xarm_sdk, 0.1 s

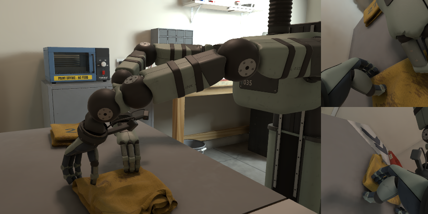R 522 -56 23, 1 16 -99, 21 97 16, 40, tips 13 13 104, 18 65 105, 3 66 105, -10 66 102. L 650 -43 21, 1 13 -99, -43 90 11, 40, tips 13 -13 104, 18 -66 105, 3 -66 105, -10 -66 102. Base. Camera 793 560 310, -49 -85 -19, -87 50 1
right.set_servo_cartesian([522.0, -55.6, 23.2, 170.8, -1.5, 168.1])
right.set_gripper_position(419)
right.move_thumb(12.6, 13.2, 104.0)
right.move_index(17.6, 65.5, 105.2)
right.move_middle(3.3, 65.6, 105.1)
right.move_ring(-10.4, 66.5, 102.1)
left.set_servo_cartesian([650.2, -43.0, 20.7, 173.5, 3.4, -154.7])
left.set_gripper_position(424)
left.move_thumb(12.9, -13.0, 104.2)
left.move_index(17.7, -65.6, 105.4)
left.move_middle(3.5, -65.9, 105.3)
left.move_ring(-10.4, -66.0, 102.1)
base.move(0.0, 0.0, 0.0)

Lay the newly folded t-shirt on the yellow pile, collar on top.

right.set_servo_cartesian([522.4, -55.4, 19.4, 170.8, -1.5, 168.1])
right.set_gripper_position(420)
right.move_thumb(12.8, 13.1, 104.0)
right.move_index(17.6, 65.9, 104.9)
right.move_middle(3.3, 65.7, 105.0)
right.move_ring(-10.4, 66.6, 102.1)
left.set_servo_cartesian([650.1, -43.0, 16.5, 173.5, 3.4, -154.7])
left.set_gripper_position(419)
left.move_thumb(13.1, -13.7, 104.5)
left.move_index(17.8, -65.1, 105.4)
left.move_middle(3.4, -65.6, 105.3)
left.move_ring(-10.4, -65.8, 102.0)
base.move(0.0, 0.2, 0.0)
